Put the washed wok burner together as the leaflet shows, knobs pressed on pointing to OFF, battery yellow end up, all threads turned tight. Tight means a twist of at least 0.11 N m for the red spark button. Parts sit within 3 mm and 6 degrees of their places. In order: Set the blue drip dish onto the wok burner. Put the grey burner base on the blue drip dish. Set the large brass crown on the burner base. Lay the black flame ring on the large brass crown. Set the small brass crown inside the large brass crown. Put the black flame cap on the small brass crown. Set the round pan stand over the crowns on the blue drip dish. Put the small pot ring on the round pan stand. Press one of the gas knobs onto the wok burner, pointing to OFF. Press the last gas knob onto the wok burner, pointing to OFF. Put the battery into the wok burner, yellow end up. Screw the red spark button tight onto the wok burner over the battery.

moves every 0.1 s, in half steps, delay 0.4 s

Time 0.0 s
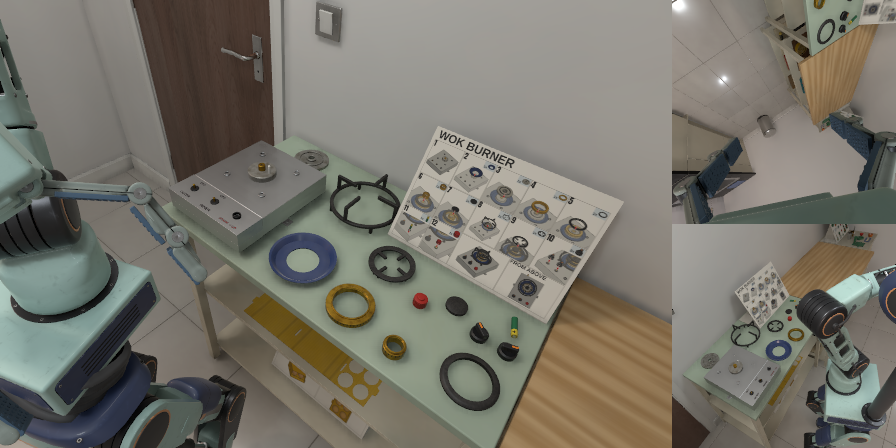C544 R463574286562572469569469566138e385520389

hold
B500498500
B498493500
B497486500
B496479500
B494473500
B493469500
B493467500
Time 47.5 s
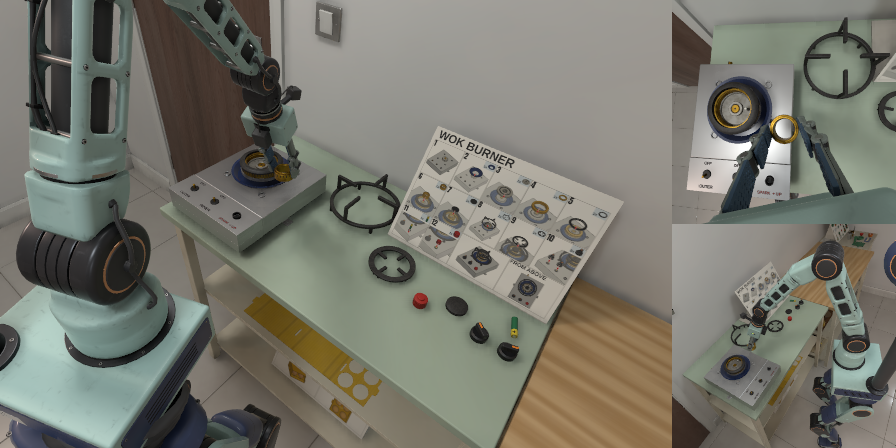C544 R475644452511594532595500468047e440519370

R471528545502478500500
R489526514504490501500
R498516500
R502506498
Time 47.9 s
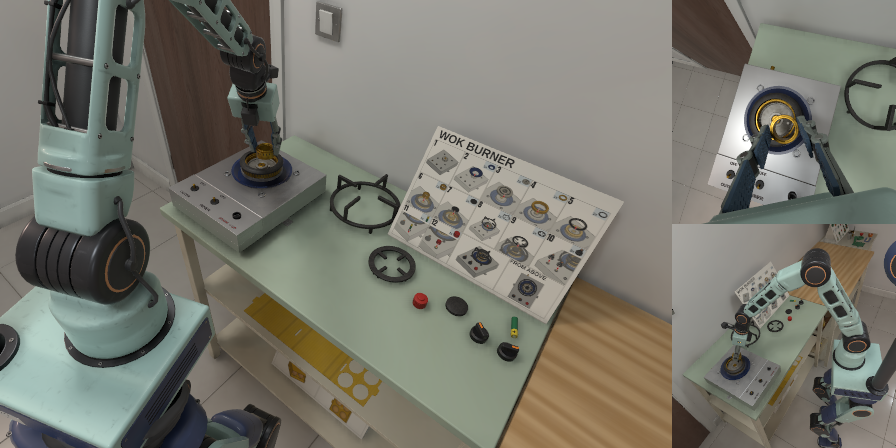C544 R462645471503594533600500491047e441524381

hold
R500500500
R500500500
hold
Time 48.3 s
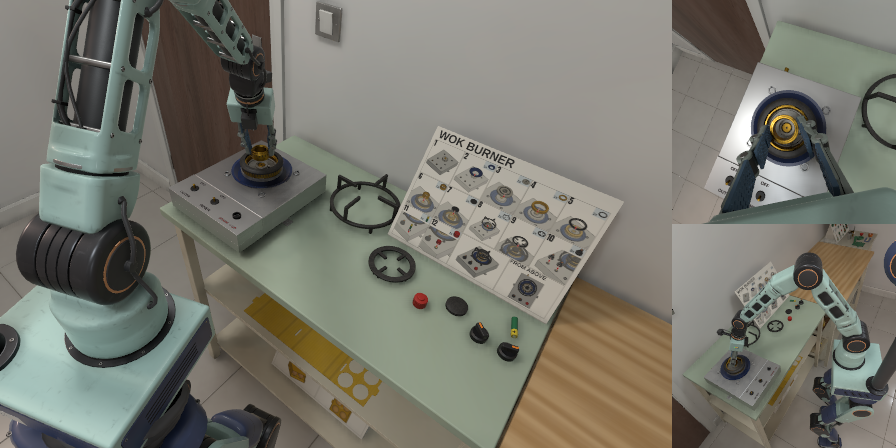C544 R461649473502594535600500496047e443526383

hold
R500512498
R500524498
R500524500
R500518500
R500520498
R500524498
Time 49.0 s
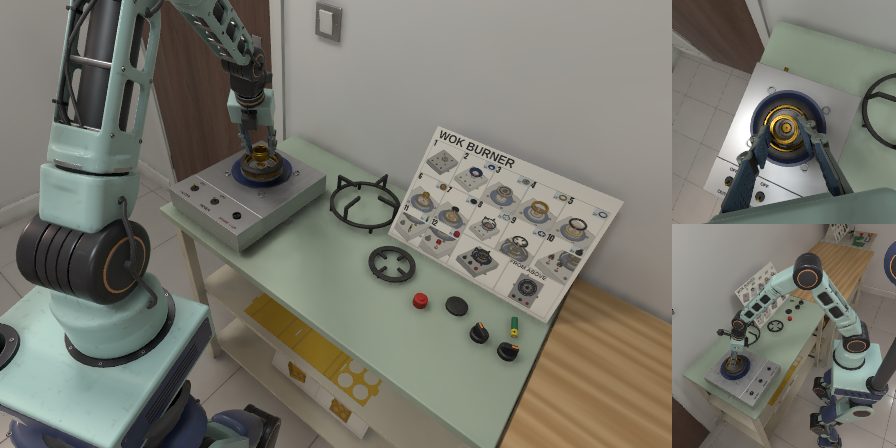C544 R461651472502594535600500495047e444527384

R500516500
hold
hold
R498502500498500502510
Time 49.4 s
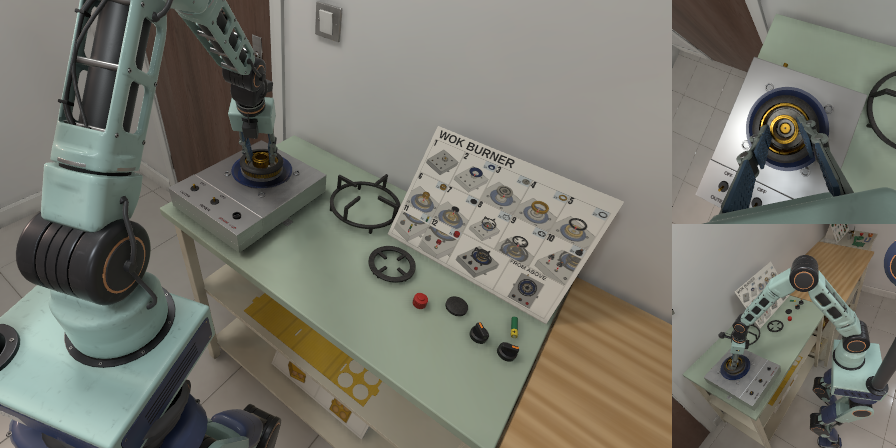C544 R461655472502594535600500495047e445529386

R498502500498500502505
R500500500500500500500
hold
R500500500
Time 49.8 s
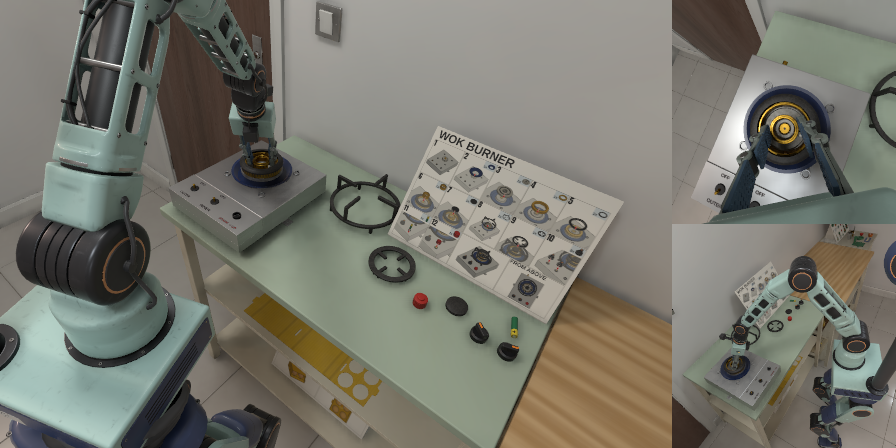C544 R461657472501594535600500495047e445530387

hold
hold
hold
hold
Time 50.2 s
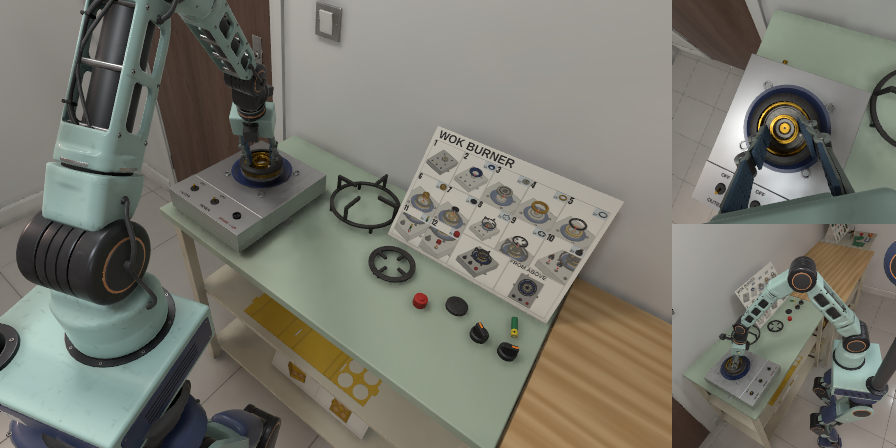C544 R461657472501594534600500495052e445530387

hold
hold
R498500502
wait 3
R502476498500502500500
R510452492500506500510
R539456469500514500500
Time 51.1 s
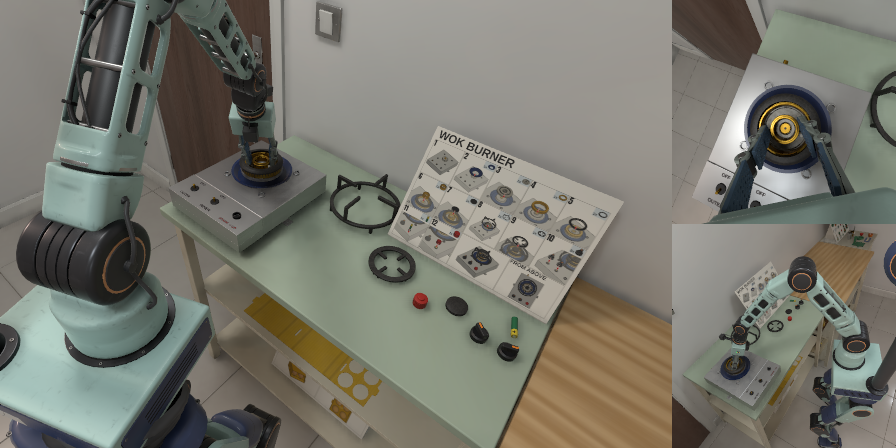C544 R461657473501594534600500495052e445530387

R571478446500524500500
R588496435500526500500
R588504435500524500500
R588510435500524500500
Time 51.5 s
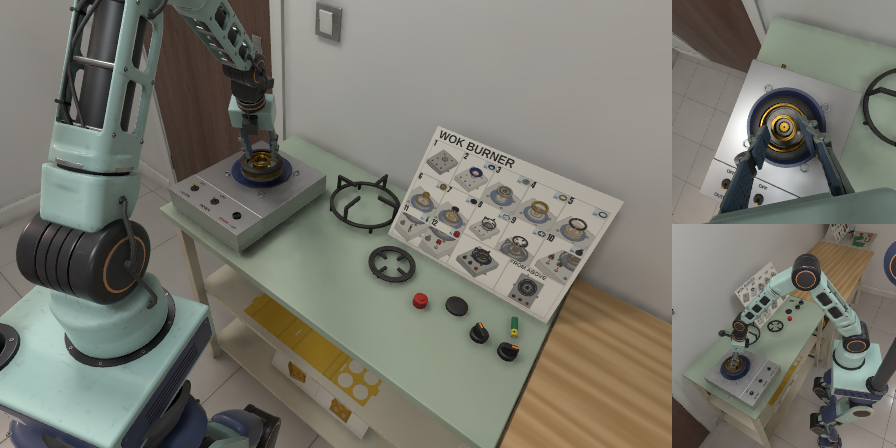C544 R464650470503594534600500490052e444526382

R588514433498524500500
R588516433498524500500
R586516435500522500500
R586516435500522500500
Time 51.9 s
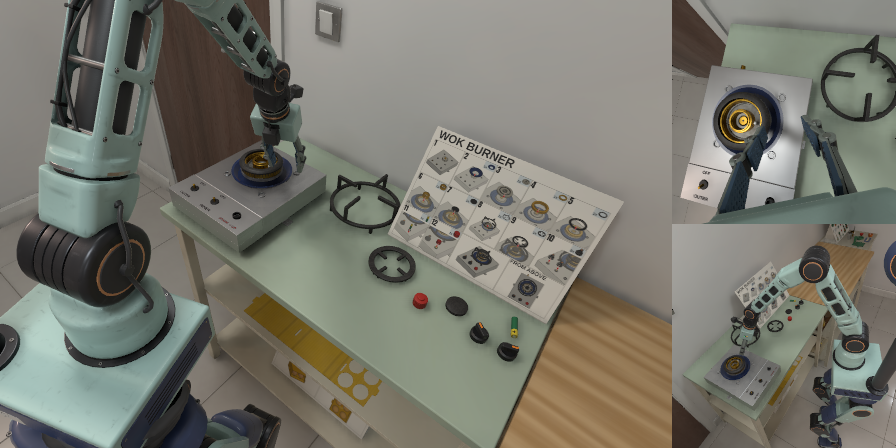C544 R483650455509594533596501471062e449523376

R586516435500522500500
R586516435498522500500
R586516433498524498500
R586516433498524498500
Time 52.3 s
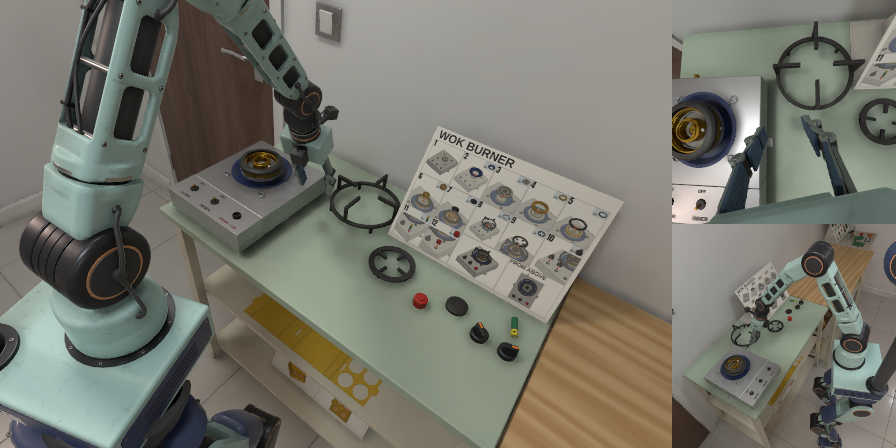C544 R503654441515594531589501455062e456523371

R586516433500522500500
R588516433500522500500
R586516435500522500500
R586516435498524498500
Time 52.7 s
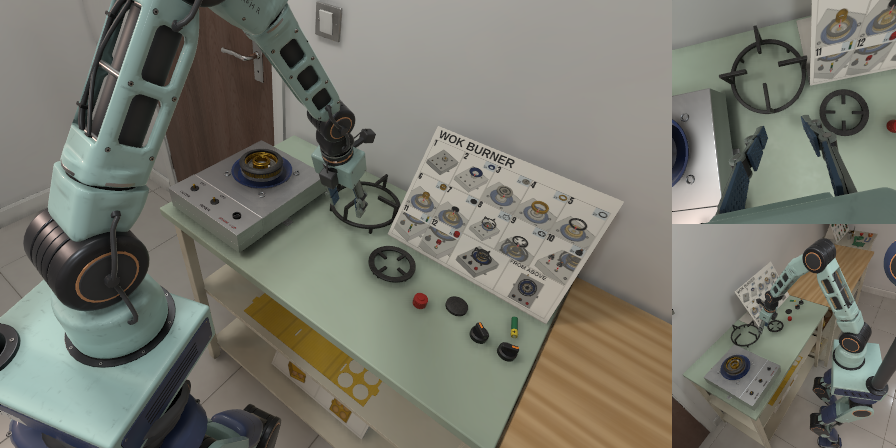C544 R521657426520594527580500440062e464525368

R586516433498524498500
R586516435500522500500
R586516433500522500500
R586518433500522498500
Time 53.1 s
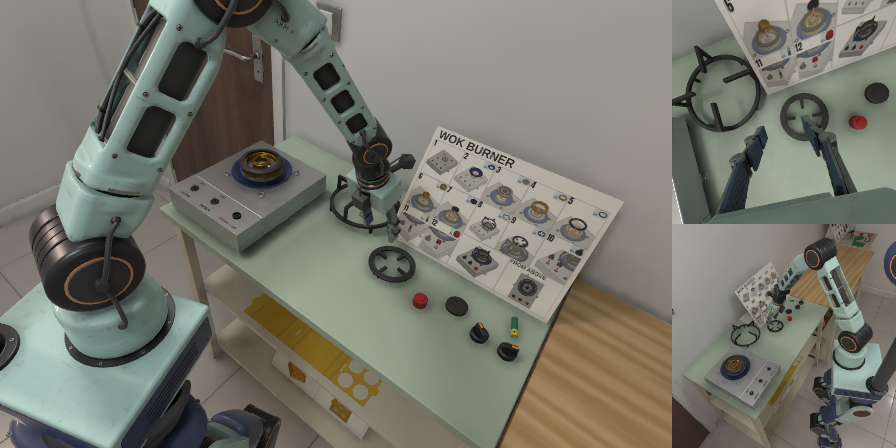C544 R540661411524594523568500427062e474528365

R586520435500524498500
R583522436500524498500
R579526438498524500500
R562528451498520500500
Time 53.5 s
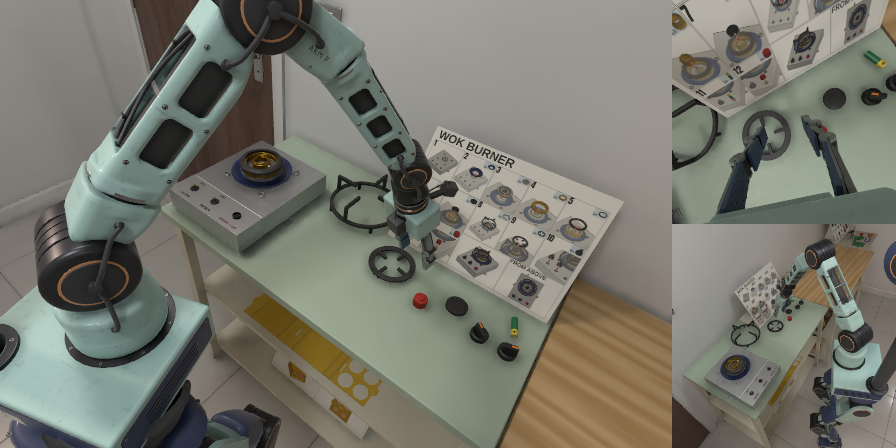C544 R559665396528594519555500417062e483534362

R543526467500516498500
R519516483
R505506497
R500500502
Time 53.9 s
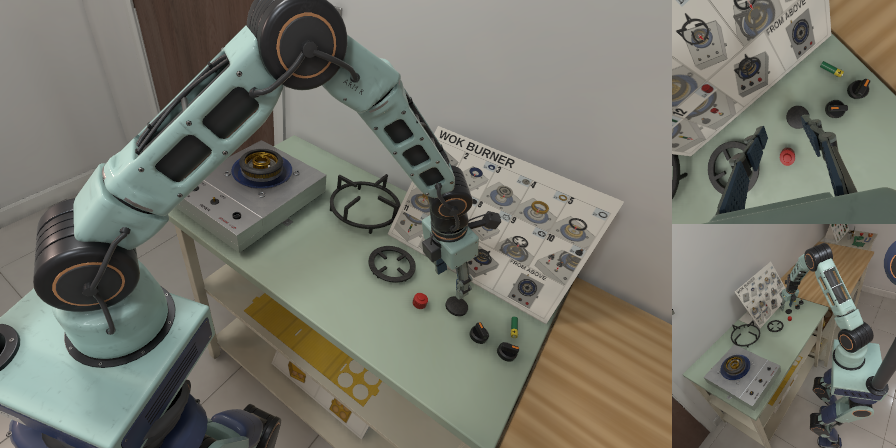C544 R576670383530594513540500408062e493543361

hold
hold
hold
R504524501
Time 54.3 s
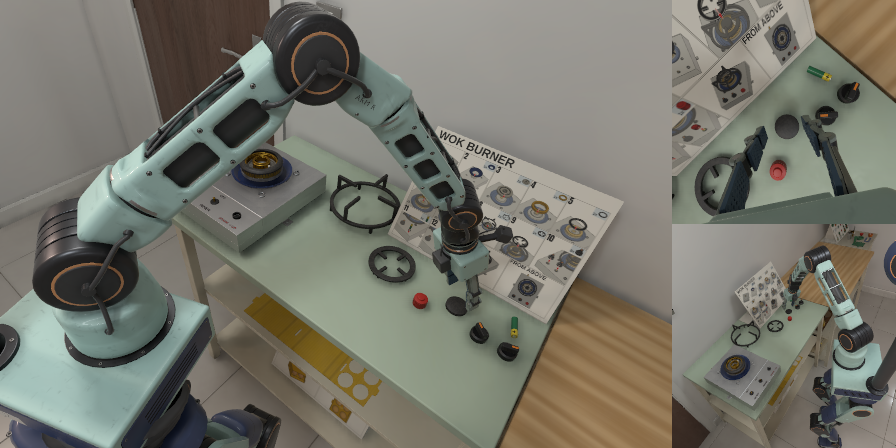C544 R578673381532594513537500407062e495545361

R506548499
R506554499
R504542501500502500460
R500524500500502500460
R498510500500500500460
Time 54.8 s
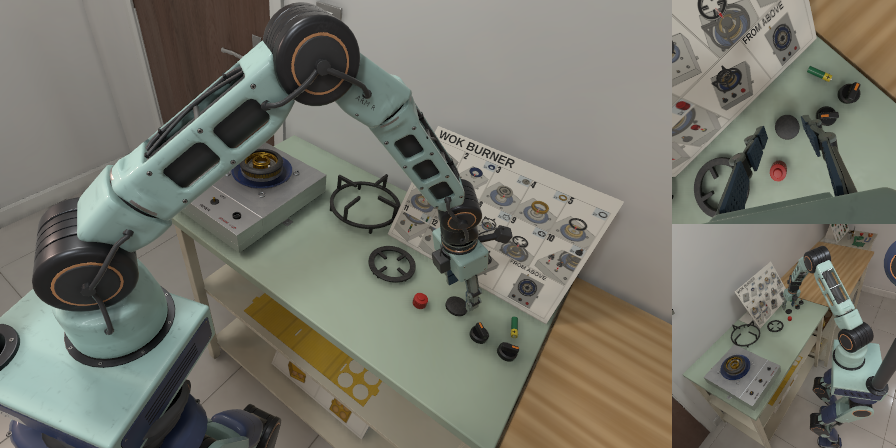C544 R579674381532594513537500407062e496546361

R500508500500500500460
R500508500500500500490
R500508500500500500490
R500508500500500500490
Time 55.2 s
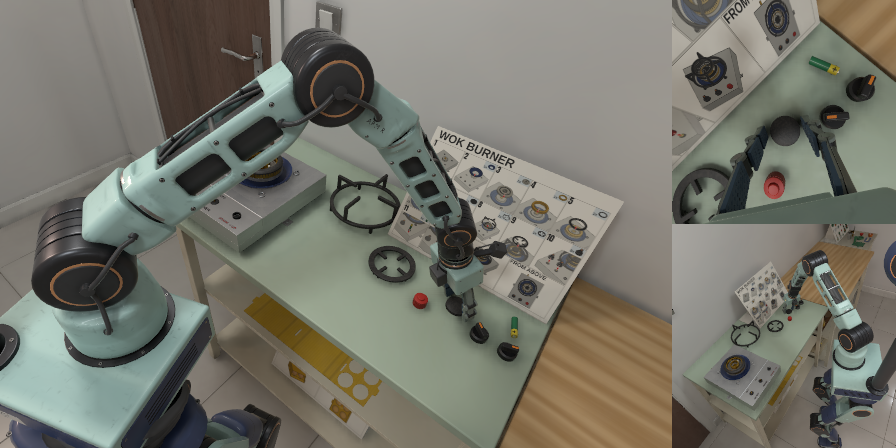C544 R579683381532594512536500407051e500551361

hold
hold
hold
R498482500500498502500
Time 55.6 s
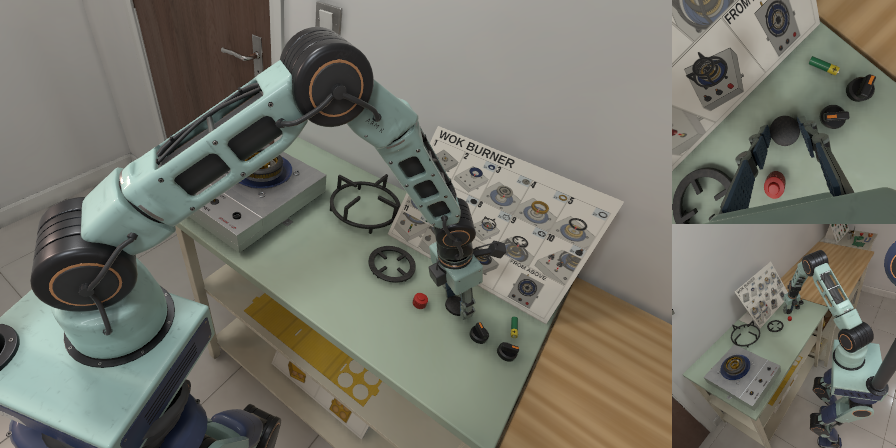C544 R579683381532594512536500407049e499551361

R493456503500494502500
R476430520500486500500e462450499
R452424538500478498500
R433438552500476500500
R424456559500478502500
R419470564500478502500
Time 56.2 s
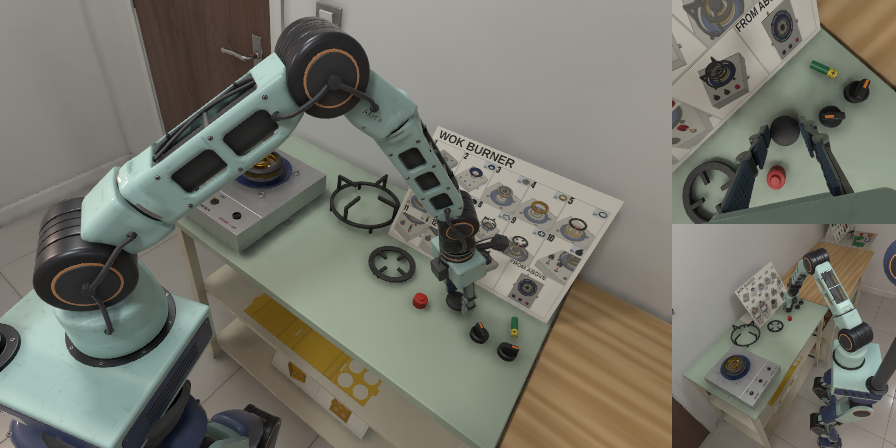C544 R577674383531594514541500409049e495545361

R416476566500478500500
R414480565500480500500
R416484566500480502500
R416486568500480502500
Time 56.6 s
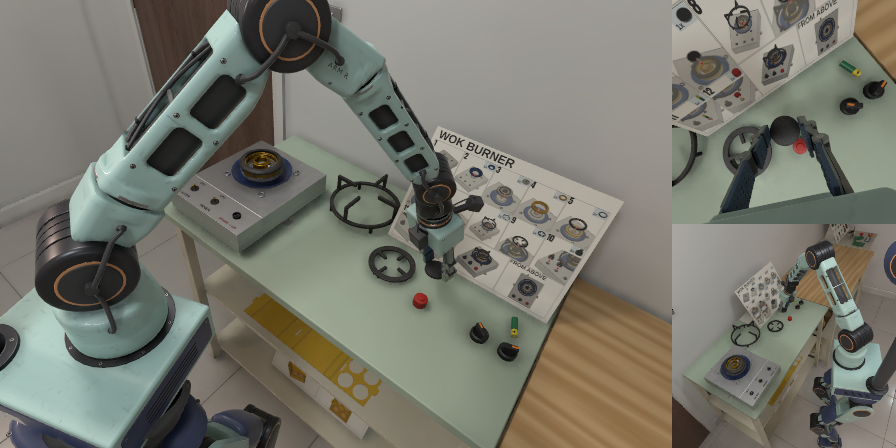C544 R561664396529594519556500417049e484534361

R416486566500482500500
R414486565500482500500
R414486565500480502500
R416486566500480502500
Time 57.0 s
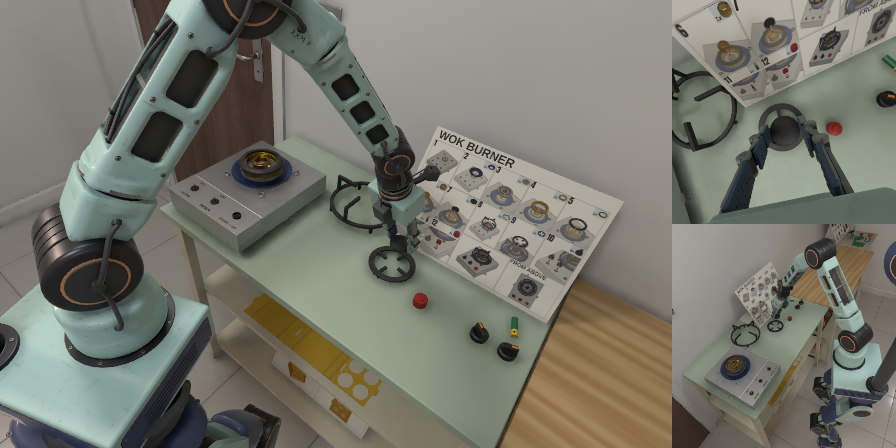C544 R542660410525594523568500427049e474528365

R416484566502480500500
R414486565502480500500
R414486565500480500500
R414486565500480502500
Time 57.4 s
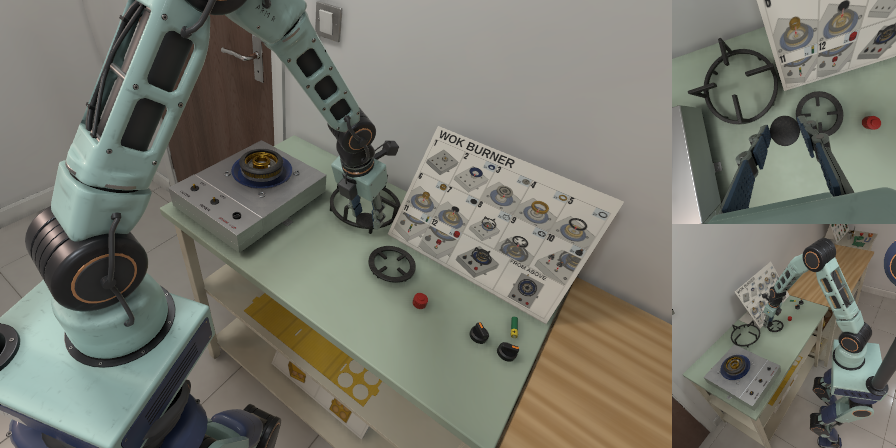C544 R524656425522594526578499438049e464525369

R414484565500480502500
R416484566500482500500
R416486566502482500500
R414486565502480500500
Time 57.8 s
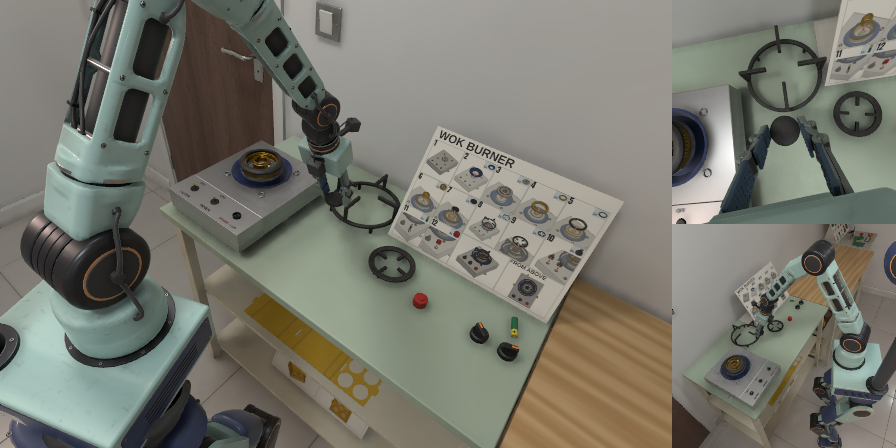C544 R505653439517594529587500450049e455523372

R414486565502480500500
R412486567500480500500
R414490565500480502500
R417492564502478502500
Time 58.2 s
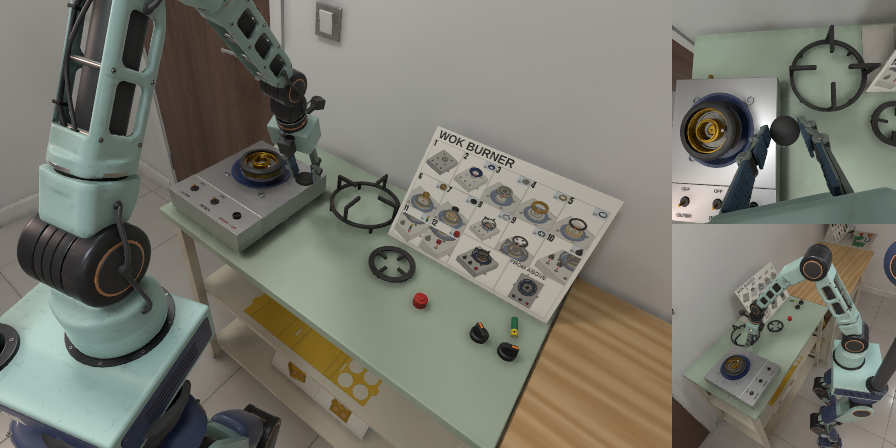C544 R486650454513594532593500463049e447523376

R426496557502480500500
R450506537500488500500
R476514518500494500500
R495512505
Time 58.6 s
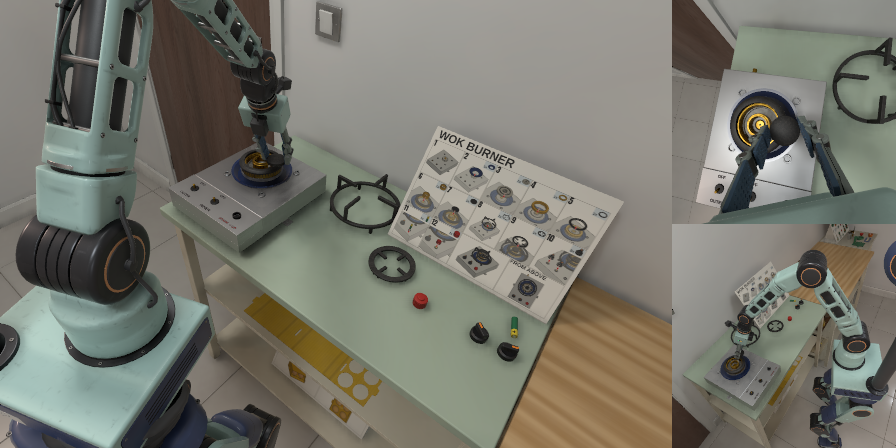C544 R470648467508594533597500476049e442524380

R500506500
R500502498
hold
hold
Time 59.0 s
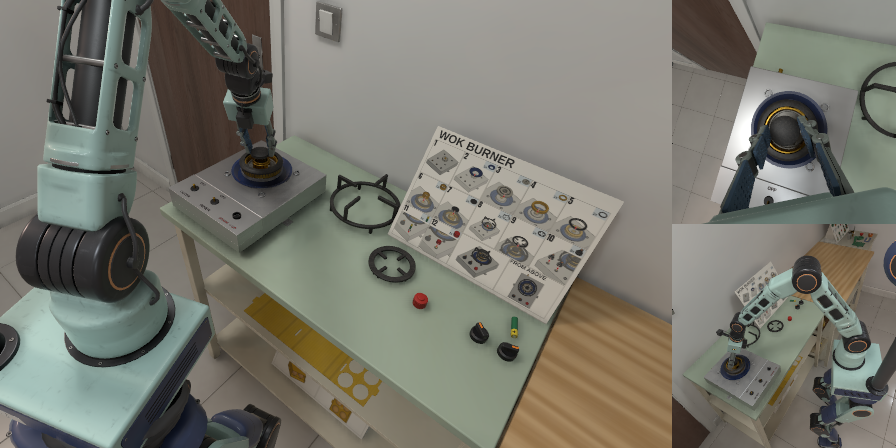C544 R461650474505594534599500485049e440527385

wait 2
R502506498
R503514496502500500500
R502520498
R500518498
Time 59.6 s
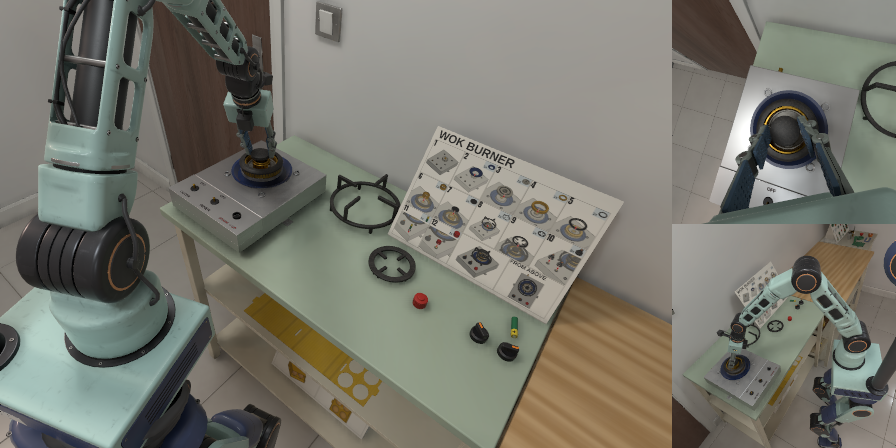C544 R461650474505594534599500484049e440527385

hold
R500504500
hold
R500502500
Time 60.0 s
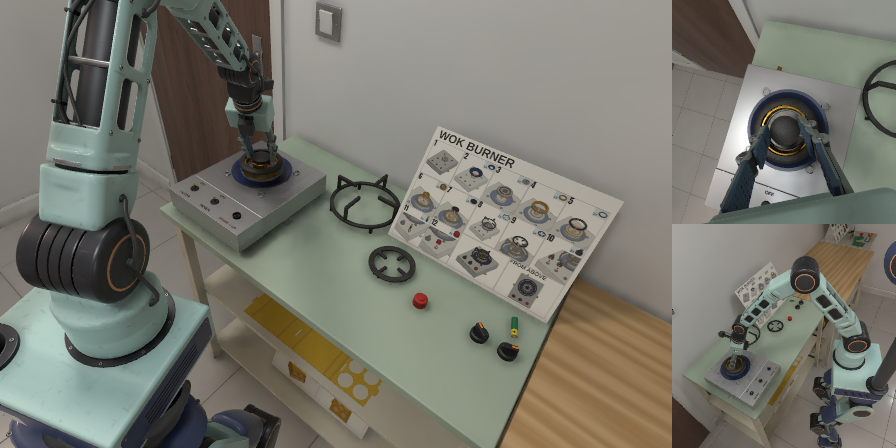C544 R461654473505594535599500484049e441528386

R500504500500500500510
R500504500500500500507
hold
hold
R500498500
